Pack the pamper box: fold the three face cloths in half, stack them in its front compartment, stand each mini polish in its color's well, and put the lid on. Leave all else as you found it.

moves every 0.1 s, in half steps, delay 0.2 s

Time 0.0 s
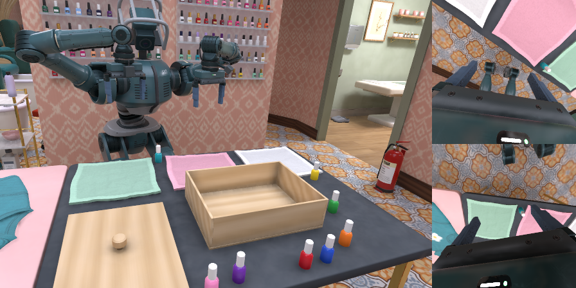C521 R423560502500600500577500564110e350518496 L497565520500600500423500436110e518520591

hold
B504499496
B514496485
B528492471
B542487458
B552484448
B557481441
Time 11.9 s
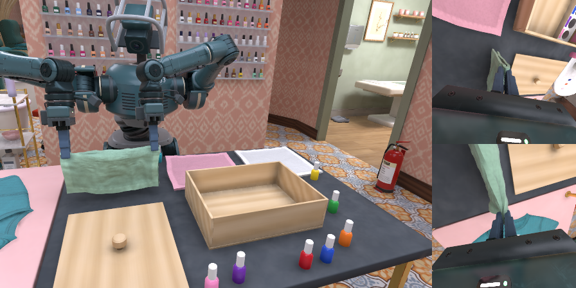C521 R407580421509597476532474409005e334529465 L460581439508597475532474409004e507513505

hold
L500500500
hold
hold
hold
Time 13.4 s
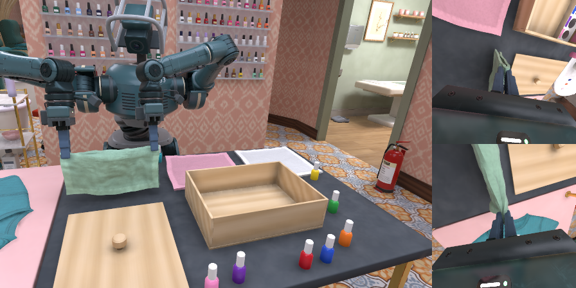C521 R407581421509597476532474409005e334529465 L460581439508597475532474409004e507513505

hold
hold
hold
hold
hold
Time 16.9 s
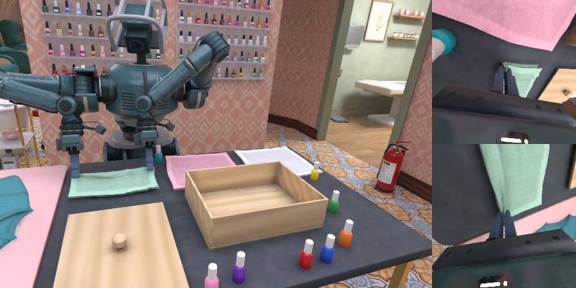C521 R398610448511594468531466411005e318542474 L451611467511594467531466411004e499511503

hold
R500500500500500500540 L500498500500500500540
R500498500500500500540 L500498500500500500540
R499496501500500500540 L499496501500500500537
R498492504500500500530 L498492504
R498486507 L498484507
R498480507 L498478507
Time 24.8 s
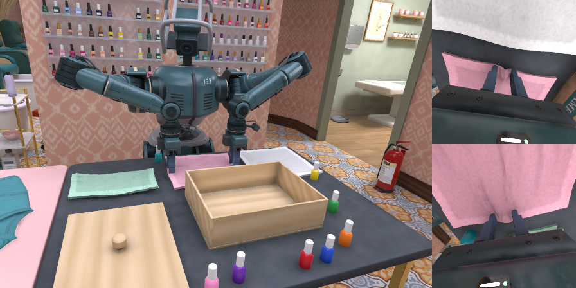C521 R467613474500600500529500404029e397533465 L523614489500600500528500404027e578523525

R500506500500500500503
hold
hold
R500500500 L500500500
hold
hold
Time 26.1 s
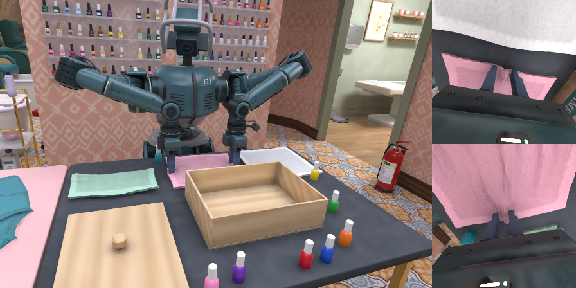C521 R467613474500600500528499404017e397533465 L523614489500600500528500404030e578523525

R499504499500500500494 L501504499500500500490
R500506500 L501504499500500500490
L501504499500500500494
L501506499500500500495
hold
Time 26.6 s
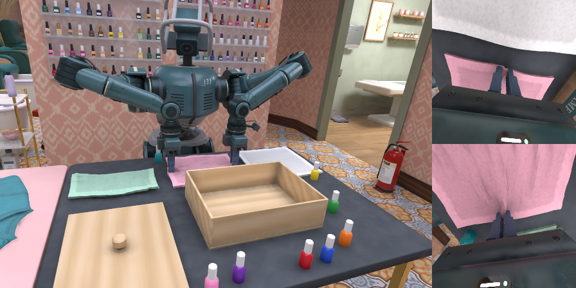C521 R467613473501600499528499404006e397533465 L523614489500600500528500404006e578523525

R499504501501500501490
hold
L500504500500500500490
R500498497500498500500 L501496499
R503476492500496500500 L501476499500496500500
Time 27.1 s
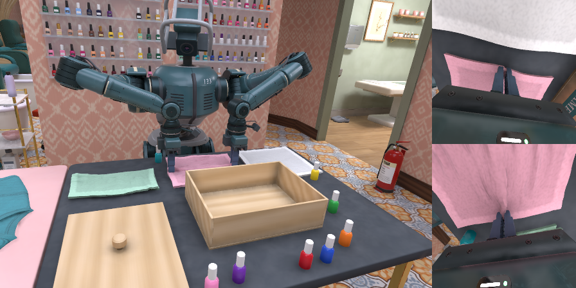C521 R467613473500600499528499404004e397533465 L523614489500600500528500404004e578523525

R506458483500494500500 L503456497500494500500
R508448479500494500500 L503446494500492500500
R510450475500494500500 L505448490499494499500
R511452474496496498500 L508452485496496498500
R511456474493498498500 L511456479493498498500
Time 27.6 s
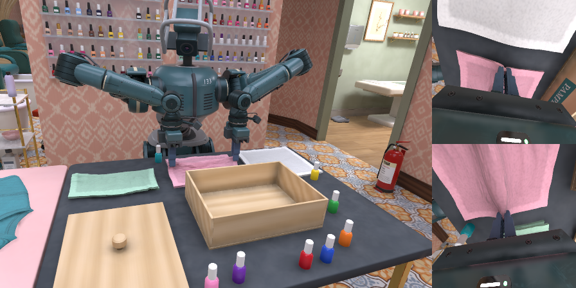C521 R469605470500600500532500405004e396530466 L523605488500600500532500405004e579521528

R513458472490500498500 L513458475492500497500e497480514
R513460472490500498500 L513460472490500495500e492478512
R511460471489500497500 L511460471490500495500
R513460469490500495500e502480509 L511460471490500498500
R513464469490500495500 L513464469490500498500
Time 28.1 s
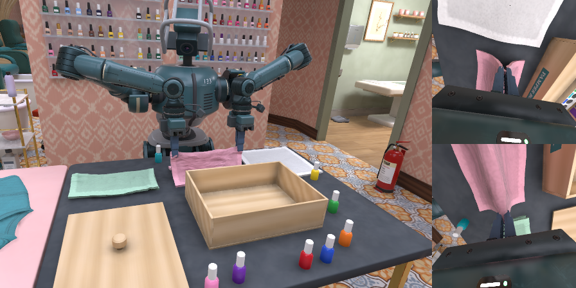C521 R472593463502600493533493406004e396526468 L526594482502600493533493406004e579516532

R514468468489500497500 L514468468490498495500
R514474465489500497500 L514472465490498495500
R515476462489500497500 L515476462489500497500
R516480461489500497500 L516482461487500495500
R516486461489500497500 L516486464487500495500
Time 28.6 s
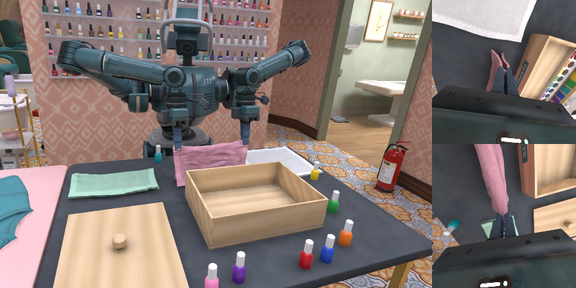C521 R475585454506599484533483407004e397522469 L529585473505599485533484407004e578513533

R513492464489500497500 L514490465489500497500
R510498472490500495500 L511498471492500497500
R508508482 L507508480494500497500
R503518492497500500500 L503518492
R499524501 L500524503
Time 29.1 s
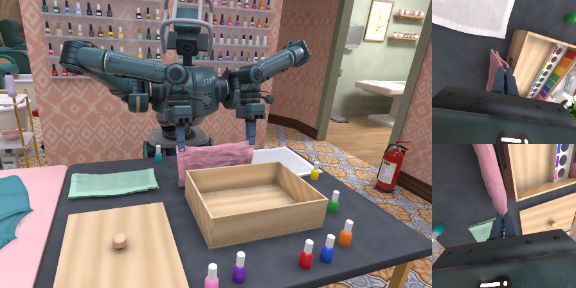C521 R479582446509597476532474409004e400522469 L533583465508597476532475409004e578513532

R497526511 L498526510
R494524517499500499500 L494524517497500500500e501498504
R492520521e491498505 L493522522e501496507
R490518525499500499500 L490518525497500500500e501496507
R492518529496500498500 L490518528499500499500
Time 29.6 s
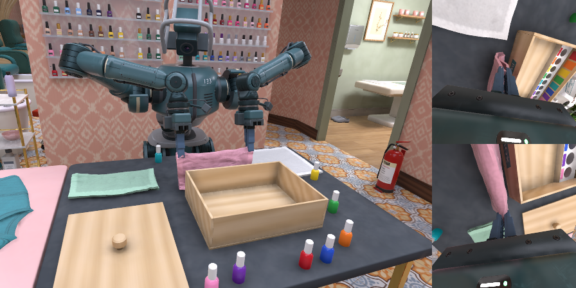C521 R478588448509596475532474409004e399524468 L532589467509596475532473409004e578514532

R490520531 L490518528496500498500
R490520528497500500500 L490520528
R492520527497500500500 L492520527497500500500
R490520525 L490522525497500500500
R489522526497500497500 L490522525496500498500
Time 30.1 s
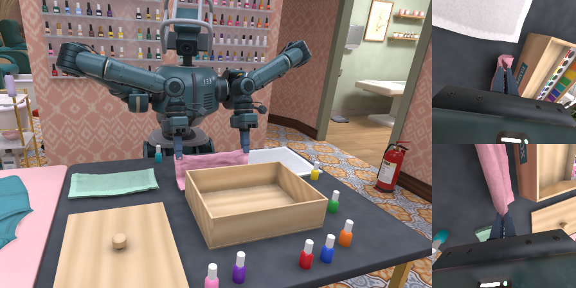C521 R476593455509596473532471410004e397524469 L530594474509596473532471410004e578514533

R490522525 L492522524
R492524524496500498500 L493524522497500497500
R493526522 L493526522496500498500
R493526522497500500500 L493526522
R493526522497500500500 L492526521497500500500
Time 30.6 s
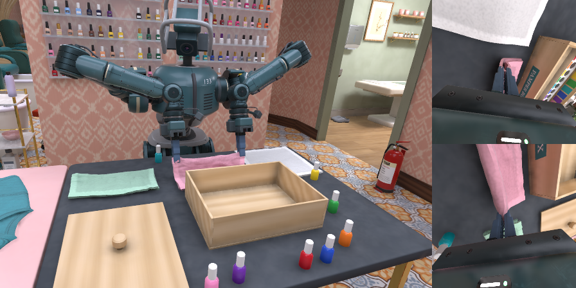C521 R473599461511595470531468411004e396525468 L528600480510595470532468411004e578514533

R492526521496500498500 L492526521496500498500e491498490
R492526521 L493526520e489498488
R493524520 L493524520
R493524520 L493524520
R493522520 L492522518
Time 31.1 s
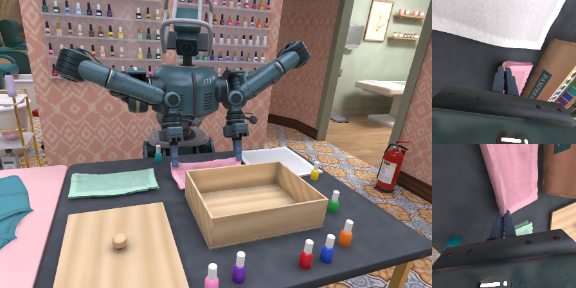C521 R471606467511594468531466411004e397527467 L526607486511594468531466411004e577514531

R494518517e507500499 L494518517
Re506498500
R500502503
L500500500
hold
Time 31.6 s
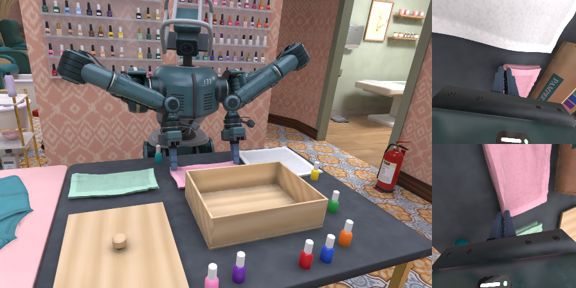C521 R470610470511594468531466411004e398529466 L524611490511594468531466411004e576516528

R500500500500500500540 L500500500500500500540
R499498501 L500498500
R499496501 L500496500
R500492503 L500492503
R500488503 L500488506
R501484504 L500484506
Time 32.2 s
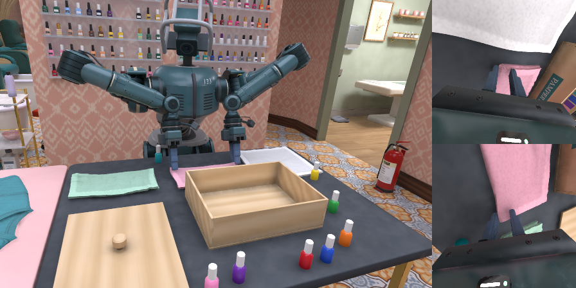C521 R470610471511594468531466411030e398528466 L524611490511594468531466411028e576516528

R504480507501500501500 L504480504503500500500
R510476508507500502500 L510476508507500502500
R518474508511500503500 L518474508511500503500
R528474510513500505500 L529474511514500503500
R542476513514500506500 L543476515515500505500e538504554
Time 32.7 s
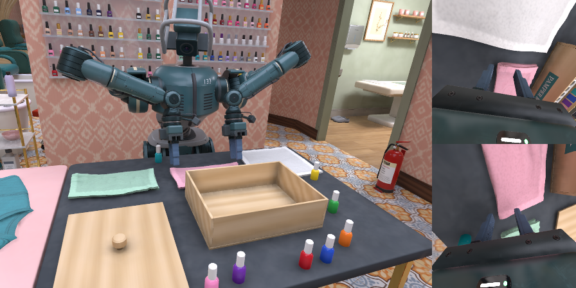C521 R471605472511595470531468411044e398526467 L525606491510595470531468411044e578514532

R560480518517500506500 L560480521517500506500
R577486525518500505500e583490490 L575484526518500508500e566546575
R588490531518500505500e597494493 L588488531520500507500e573568580
R595492533515500505500e602500496 L595494533518500505500e565576584
R595496533511500503500e602506502 L595498533511500503500e553574585
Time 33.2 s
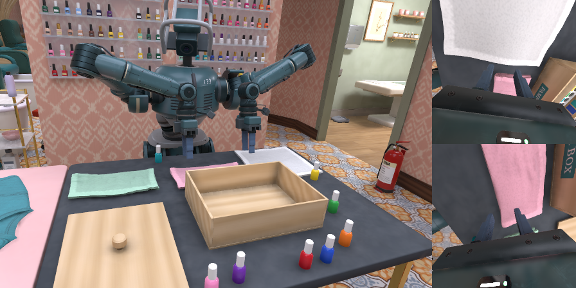C521 R483600476506598483532482407044e411523466 L537600495505598483533482407044e590518547

R596498531508500503500e600508509 L596500534507500502500e541572587
R598502533507500502500 L597502536507500502500e527564583
R595504533506500500500 L593504534507500502500e518560576
R589506533506500500500 L591504531507500502500e511558566
R585508531506500500500 L585508531506500500500
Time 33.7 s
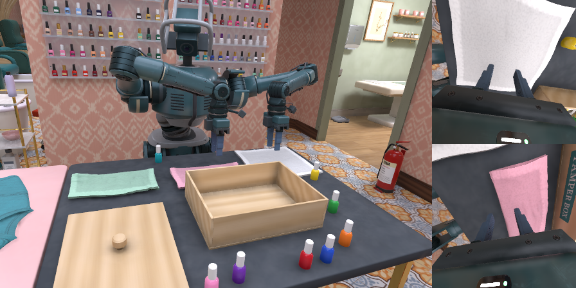C521 R508599485502600494533493406044e438524467 L562600504501600493533493406044e603537570

R579510528504500502500 L578510529506500500500
R574514525503500500500 L572512526506500500500
R568516524503500500500 L568516524506500500500
R557516521503500500500 L557516521
R531508513503500500500 L531508513503500500500
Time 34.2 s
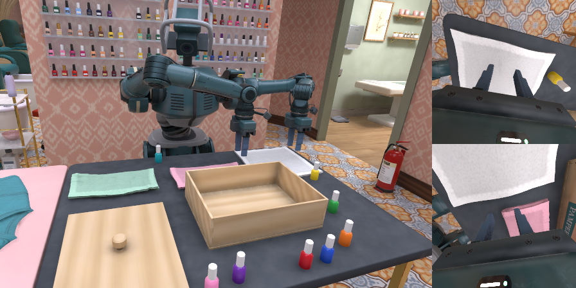C521 R530601493500600498533498406044e459530474 L584602512500600498533498406044e604550585

L508502503
hold
hold
R503514500 L500514500
R501528501 L501528501
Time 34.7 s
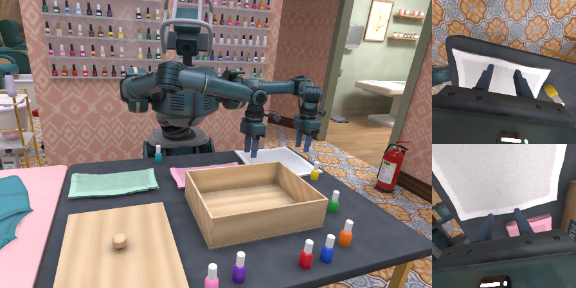C521 R538603496500600500533500405044e466534477 L591604514499600500533500406044e604552588

R503538503 L501538501
R501534504 L501534501
R501526501 L501528501
R500520500 L503520500
R500516500 L500516500
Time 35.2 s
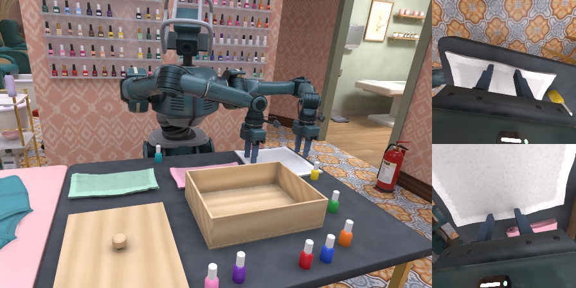C521 R538609496500600500533500405044e468537477 L591610515499600500533500406044e604554589

R500514500 L500514500
R500508500
L500504500
hold
hold
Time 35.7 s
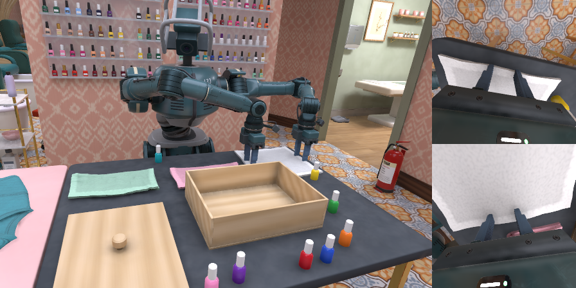C521 R538613496500600500533500405044e468539477 L592614515500600500533500406044e604554589

R500504500500498500490 L500504500500500500490
R500504500500498500490 L500504500500500500490
R500504500500500500490 L500504500500500500490
R500504500500500500490 L500504500500498500490
R500504500500500500490 L500504500500498500490
R500504497499500501490 L500504500500500500490
R500504497499500501490 L500504500500500500490
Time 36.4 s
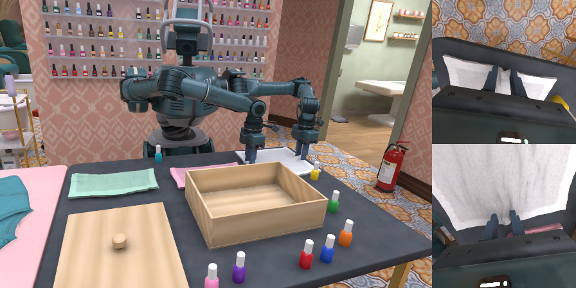C521 R538613497500600500533500406025e468539477 L592614515500600500533500406025e604554589

R499504499500500500492 L500504500500500500492
R499504499500500500492 L500504500501500501492
L501504501
L501504501
hold
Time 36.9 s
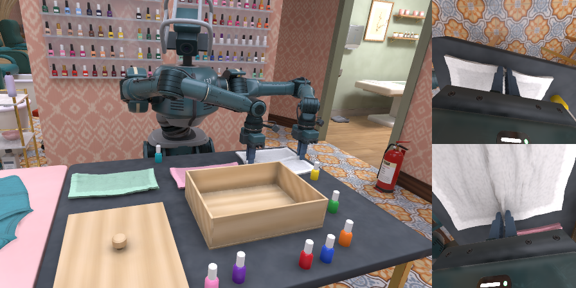C521 R538613496500600500533500406007e468539477 L592614515500600499533500406006e604554589

hold
hold
hold
hold
hold
hold
hold
hold
hold
hold
hold
hold
hold
hold
hold
L501504501501500499500
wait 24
R499482496 L501482499
R500460492 L500460494
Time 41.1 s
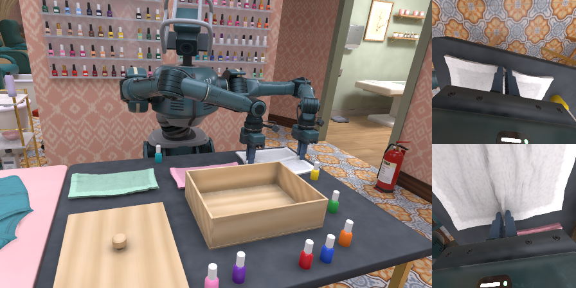C521 R538613496500600500533500406007e468539477 L592614515500600500533500406006e604554588

R502448487 L502446490500500500495
R502448487500500500495 L502446487
R505452482496500498500 L504450483496500498500
R507454478493502498500 L507454480492500497500
R508456476490500498500 L507456478492500497500
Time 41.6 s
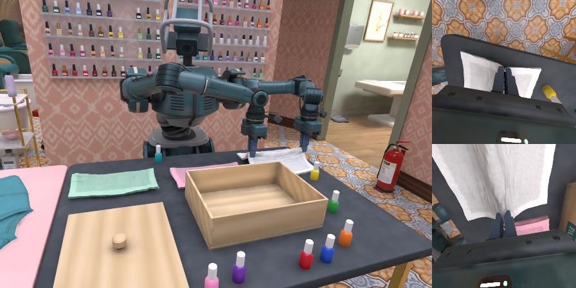C521 R539603494500600500533500406005e467535477 L592603512500600500533500406004e604552587

R508458476490500498500 L508460476492500497500
R508462473490500495500 L508460473492500497500
R508462473490500495500 L508460473489500497500
R510462472490500498500 L510462472489500497500
R511464471490500498500 L511466471489500497500
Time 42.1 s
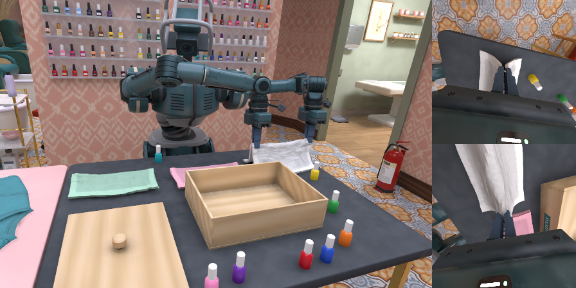C521 R541592487503600492533491406004e466529479 L594592506503600492533492406004e604549584

R513472469489500497500 L511472468490500495500
R510476466487500495500 L511476468490500495500
R512480465489500497500 L513482467489500497500
R513484464489500497500 L513484464489500497500
R512490465489500497500 L512488465487500495500
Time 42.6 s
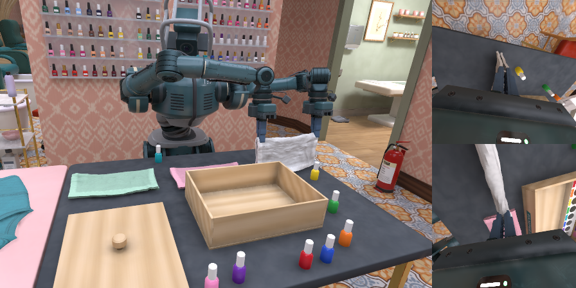C521 R543584480506598483532482407004e466526481 L597584498506598483533482407004e604546580

R510494472490500495500 L510494472490500495500
R507504480492500497500 L507506480493500498500
R503516489496500498500 L505516490
R500524500 L501524499
R498526507 L498526507
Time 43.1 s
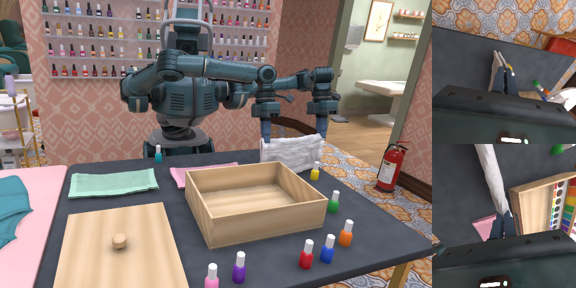C521 R546583472508596475532474409004e466525482 L599583491508597476532474409004e604544577

R495524515 L495524515499500499500
R492522521499500499500 L493522522
R490520525e496490501 L492520527497500500500
R490518528497500500500 L490518528497500500500
R492518529497500500500 L490518528497500497500
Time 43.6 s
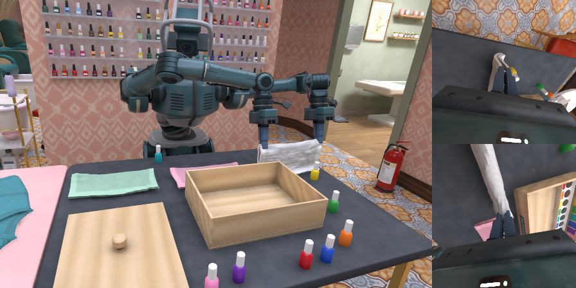C521 R545589476509596475532473409004e466527481 L598589494509596475532473409004e604547581

R490518528496500498500 L490520528497500497500
R489520526 L492520527497500500500
R490520525497500500500 L492520527497500500500
R492522527497500500500 L492522527497500500500
R492522527496500498500 L493522525496500498500
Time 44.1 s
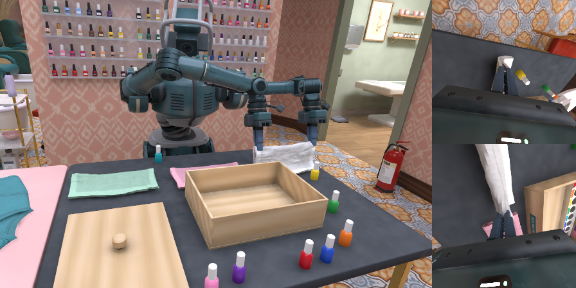C521 R542594483510596473531471410004e465524481 L596594502509596472532471410004e604553589

R492524524 L492524524
R493524522496500498500 L493524522497500497500
R493526522 L493526522
R490526522497500500500 L493528522497500500500
R491526519497500500500 L492528521497500500500e487526531
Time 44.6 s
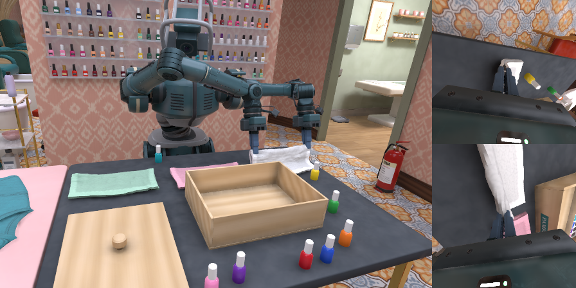C521 R540600489511595470531468411004e467524482 L594600508511595470531468411004e602558597

R492526521496500498500 L493526520496500498500
R495526521 L493524520
R493522520 L495524521
R493522520 L493522520
R492520518 L492520518
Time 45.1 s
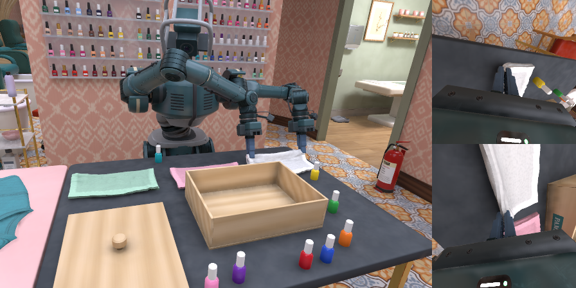C521 R538607495511594467531465411004e469525484 L592607513511594467531466411004e599564604

R497512511 L497512511
R498506504
hold
L500500500
R500494497 L501496499
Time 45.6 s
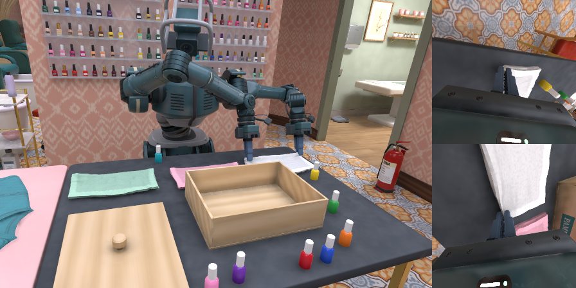C521 R537610498511594467531466411004e470526485 L591611516511594467531466411004e597566608

R505476487501500501500 L505478487503500500500
R510456475504500502500 L510456475
R510446466504500502500 L510446466504500502500
R510444466504500502500 L510444466504500502500
R512442465 L512440465
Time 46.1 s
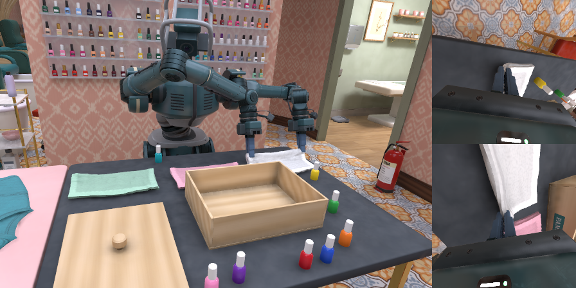C521 R538604494511595470531468411004e469525484 L592605513511594469531467411004e599563604

R512442462503500500500 L510440464503500500500
R512440462 L510440464
R510440461501500501500 L512440462501500501500
R508440461501500501500 L509440462503500503500
R505442461 L505440461e504454451
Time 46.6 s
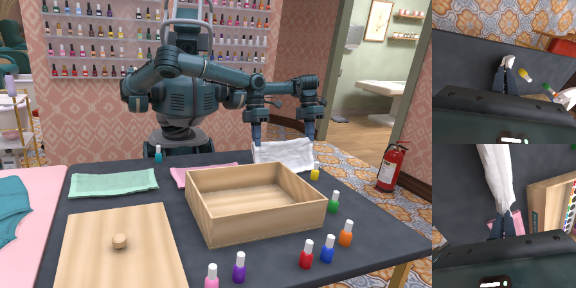C521 R541589485510596472532471410004e465522482 L595590504510596472532470410004e603554592

R499442460 L498442462e501454456
R495442462 L492442461497500497500
R489442461497500500500 L486444461
R484446458496500498500 L485446460496500498500
R479450457496500498500 L479450457
